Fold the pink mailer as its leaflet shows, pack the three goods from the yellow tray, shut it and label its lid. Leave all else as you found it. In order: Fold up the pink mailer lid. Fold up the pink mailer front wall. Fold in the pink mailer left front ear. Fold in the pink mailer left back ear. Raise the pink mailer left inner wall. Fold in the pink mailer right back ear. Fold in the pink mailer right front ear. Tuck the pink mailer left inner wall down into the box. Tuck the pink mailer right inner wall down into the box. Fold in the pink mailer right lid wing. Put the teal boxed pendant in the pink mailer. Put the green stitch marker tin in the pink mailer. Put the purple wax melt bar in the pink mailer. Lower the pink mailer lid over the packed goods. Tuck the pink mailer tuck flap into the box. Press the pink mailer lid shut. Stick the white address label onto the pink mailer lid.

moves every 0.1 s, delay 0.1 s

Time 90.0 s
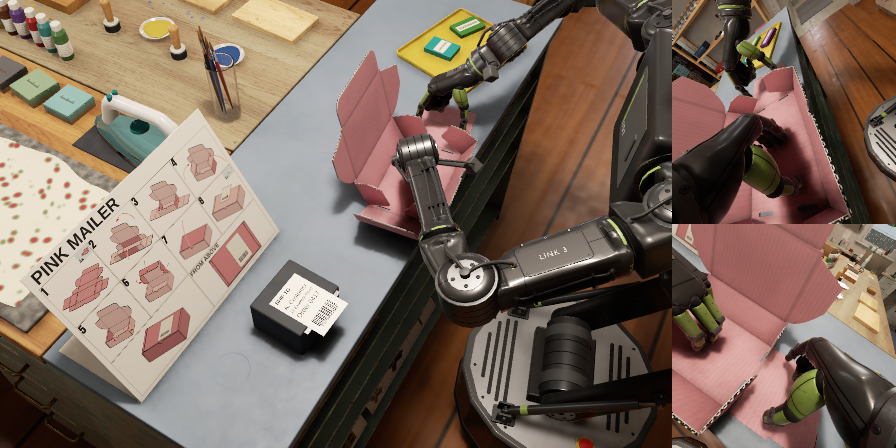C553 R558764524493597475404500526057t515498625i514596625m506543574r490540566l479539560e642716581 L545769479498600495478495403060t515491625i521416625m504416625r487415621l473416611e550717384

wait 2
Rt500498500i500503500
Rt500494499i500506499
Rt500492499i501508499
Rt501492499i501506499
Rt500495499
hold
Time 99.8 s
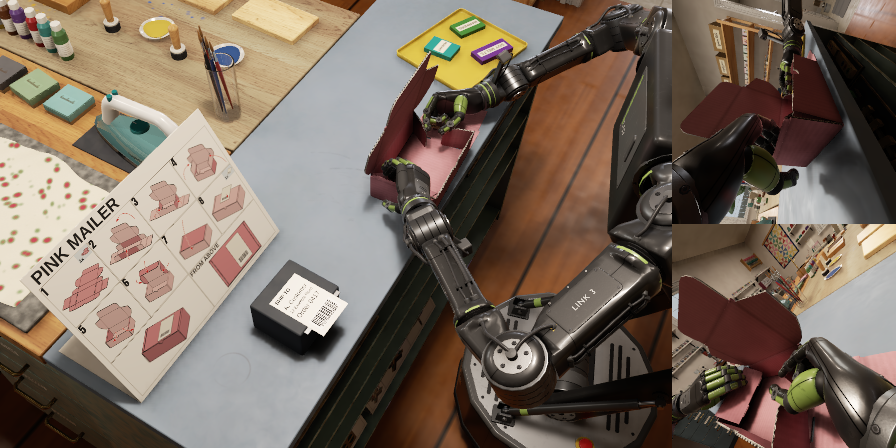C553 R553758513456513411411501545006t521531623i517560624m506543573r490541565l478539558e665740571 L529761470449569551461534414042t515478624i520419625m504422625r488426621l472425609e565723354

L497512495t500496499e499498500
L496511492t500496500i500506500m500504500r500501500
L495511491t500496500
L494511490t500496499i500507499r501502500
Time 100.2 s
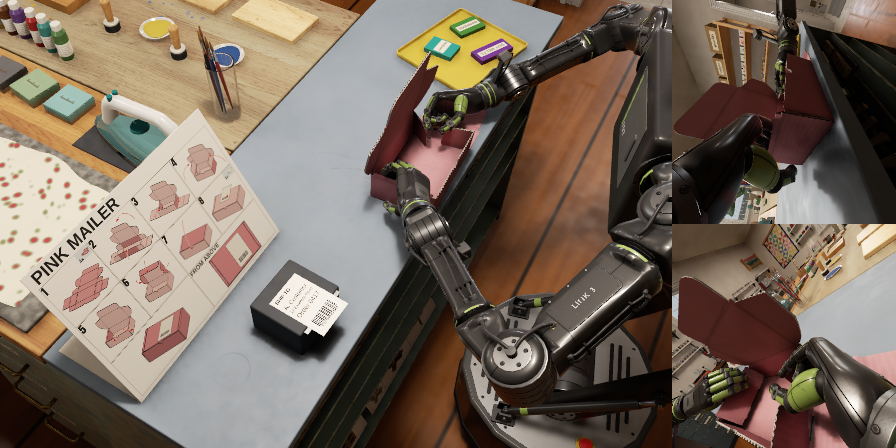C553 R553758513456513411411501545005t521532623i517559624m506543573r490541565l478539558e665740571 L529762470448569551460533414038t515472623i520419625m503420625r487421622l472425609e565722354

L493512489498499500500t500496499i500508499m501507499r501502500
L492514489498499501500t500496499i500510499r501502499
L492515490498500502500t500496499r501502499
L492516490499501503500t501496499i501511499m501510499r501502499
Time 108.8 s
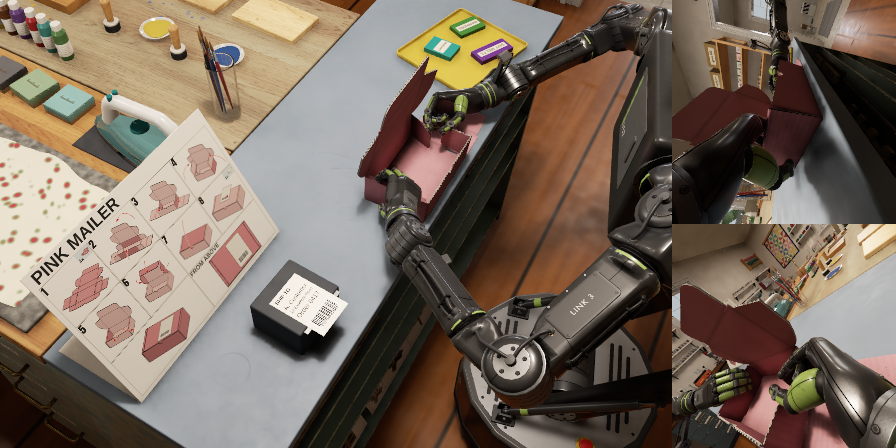C553 R553758513456513411411501545005t521531623i517557623m506543573r490541565l478539558e665739571 L526766469455570556449532420022t516465621i521429625m504427624r488423621l471428609e566729357

Lt501492498i500508499r500502500
L499502500m500506500r500502500l502501500
Lt500495499i500506499m500506499r500502500l502501501
Lm500506499r500502500
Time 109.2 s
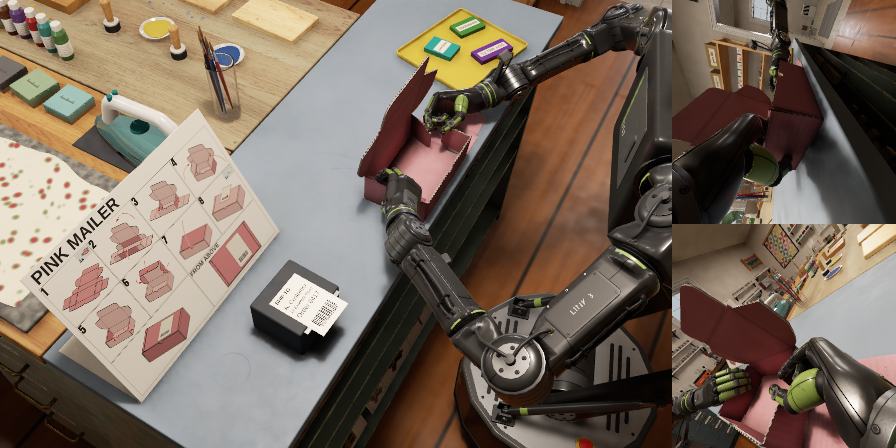C553 R553758513456513411411501545004t521531623i517556623m506543573r490541565l478539558e665739571 L526766469456570556449532420009t517457619i521435624m504432625r488426621l471430609e566729357

Lt500497500i500505499m500506499r500502500
L498505499499500501500t500496499i500506499m500507499r500502500l502501500
L499507499500499502500r500502500
L499508498501499503500t500495498m500507498r500502500
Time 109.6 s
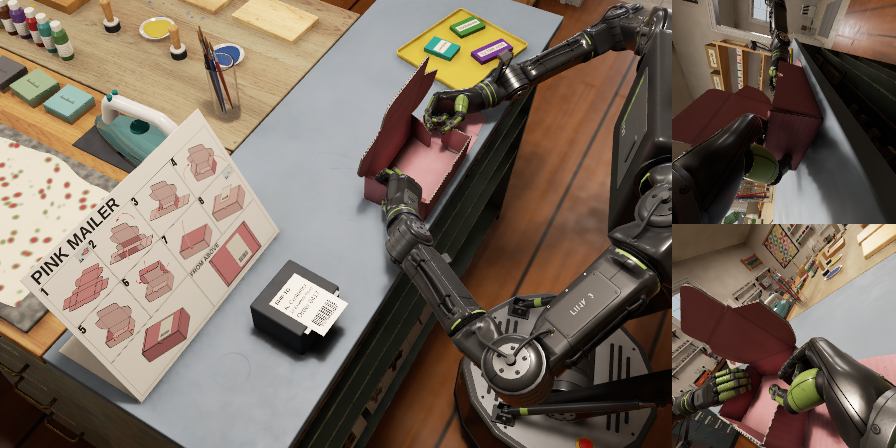C553 R553758513456513411411501545004t521531623i517556623m506543573r490541565l478539558e665739572 L526766470454568557449532420006t516456620i521436624m504433625r488428622l470432609e566730357

L498510498501499503500t501494498i500506498r500502500l503501500
L498511498500498502500r500503499
L499511498500499502500
L498511498500500502500i500506499
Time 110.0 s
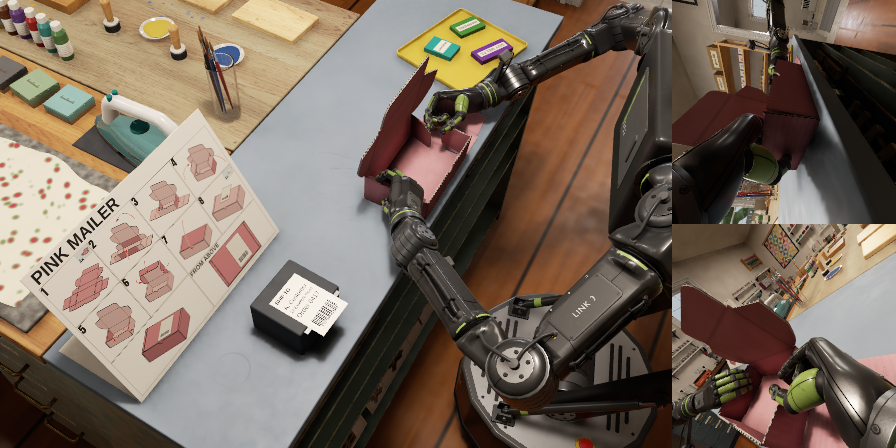C553 R554758513456513411411501545004t521531623i517557623m506543573r490541565l478539558e665739572 L526766470450565557449532420006t515456620i521437624m504433625r487428622l469432609e568731356

Ll503501500
L498510497499500500500
hold
hold
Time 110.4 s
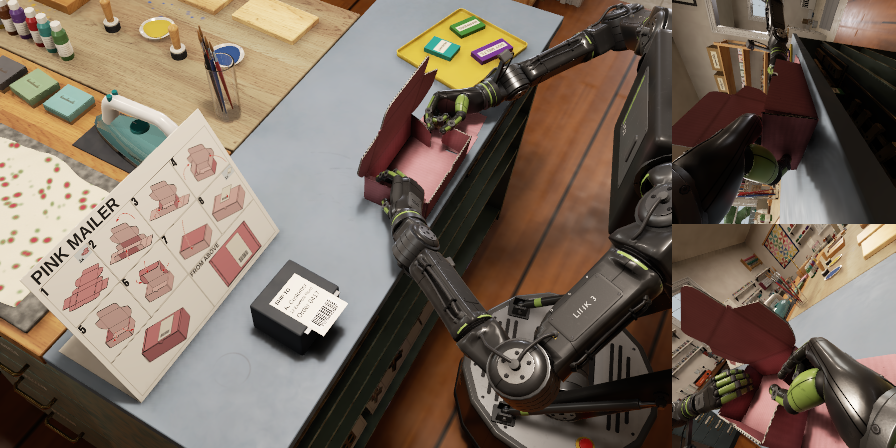C553 R554758513456513411411501545004t521531623i517556623m506543573r490541565l478539558e665739572 L526766470449565557449531420006t515456620i521437624m504434625r487428621l469432609e568731356

L497511498500501503500
L496511498501501506500
L496511499502502507500
L495511499502502507500t502495498l503502500
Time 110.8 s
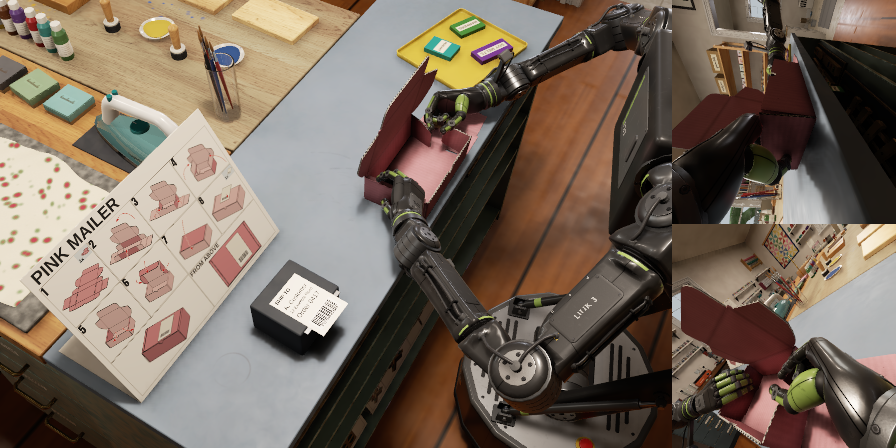C553 R554758513456513411411501545004t521531623i517557623m506543573r490541565l478539558e665739572 L526766470447562558448530420006t515456620i521437624m504434625r487429621l469433610e569732356

L494512499502502508500
L493512499502502509500
L494513498502502508500t500493498l502502500
hold
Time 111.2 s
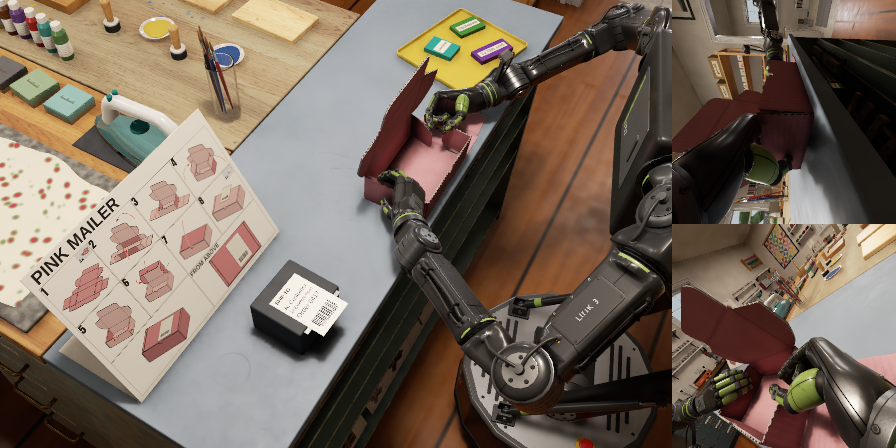C553 R554758513456513411411501545004t521531623i517557623m506543573r490541565l478539558e665739572 L526766470444557560445528422006t517457620i521438624m504435625r487430621l472435610e570735356

hold
Ll500502499
hold
L494510498
L495507498t500495498i500504499m500504499r500501500
Lt500498500i500501500m500501500l501500500
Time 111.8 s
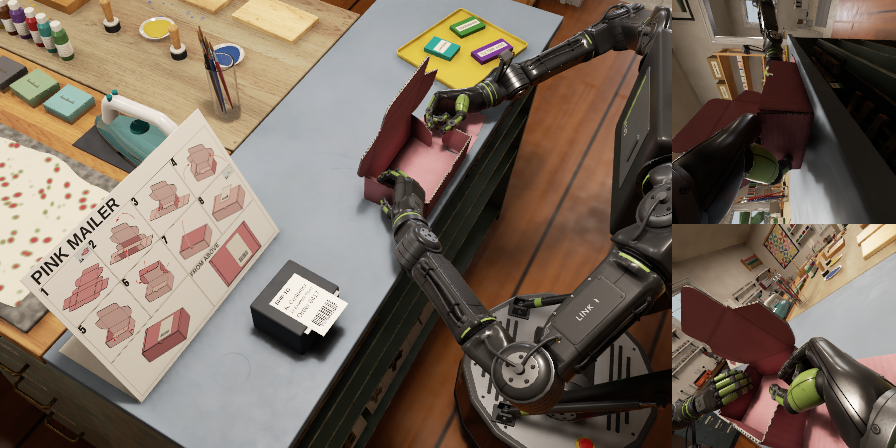C553 R554758513456513411411501545004t521531623i517556623m506543573r490541565l478539558e665739572 L526766470444558560445528421006t517457621i521438624m504435625r487430621l472436609e570734356

Lt500501500i500499500m500499500r500499500l500499500
Lt500503500i500497500m500497500r500496500l500496500
L495508498t500503500i500497500m500497500r500496500l500496500
Lr500498500
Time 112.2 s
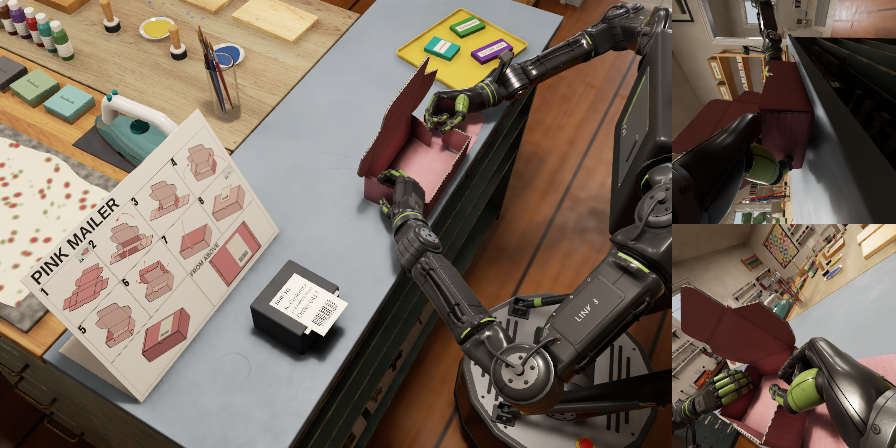C553 R554758513456513411411501545004t521531623i517556623m506543573r490541565l478539558e665739572 L525765470443556560444527422010t517459621i521435625m504433625r487429621l472435609e570735356

Lr500503500
Lm500501500r500506500
L497506498501501503500t499508501i500496500m500497500r500502500l500493500
L501497496500501501500t499512502i500494500r500499500
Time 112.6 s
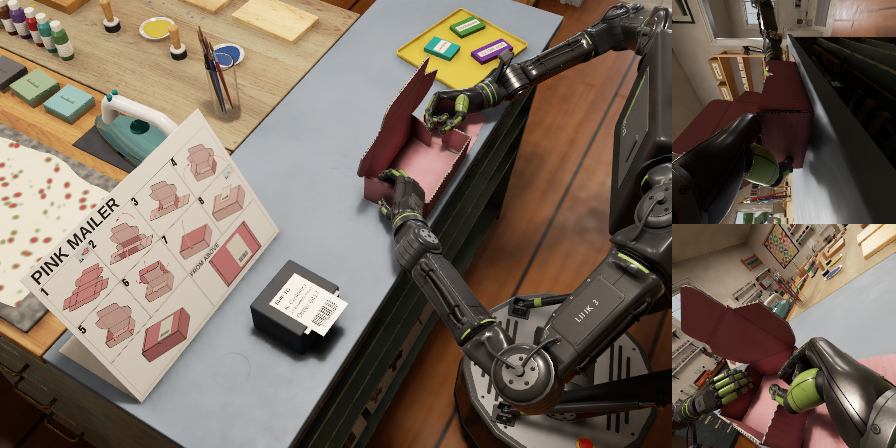C553 R554758513456513411411501545004t521531623i517556623m506543573r490541565l478539558e665739572 L525765470443556561444528422014t517461621i521433625m504431626r487430621l473432609e570735356

L506487494500500498500t498514502i500492500m500496499r500497500l500494500e498484490
L511478493500499496500t499513502i500491501m500495500r500494500l500494500
L513473494500499495500t499511501m500495500r500494500
L514473495499499495500t500510501m500494500r500494500l500493500
